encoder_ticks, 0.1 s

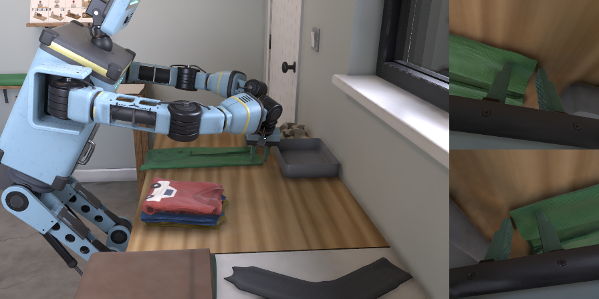R joints 109 13 -81 50 -84 80 -54, 646 -70 27, -7 33 -94, -100 0 8, 34. L joints 108 13 -78 52 -86 82 -53, 640 67 29, -8 -33 -94, 100 -1 -8, 34. Torso joints 364. Base. Camera 444 -1473 602, 5 93 -36, 100 -6 0
3294,2198,1125,2622,1094,2964,1429,34,3278,2199,1160,2642,1065,2982,1442,34,364,0,0,2048

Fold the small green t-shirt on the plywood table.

3290,2195,1124,2616,1092,2960,1424,35,3274,2201,1159,2644,1063,2978,1441,34,364,0,0,2048
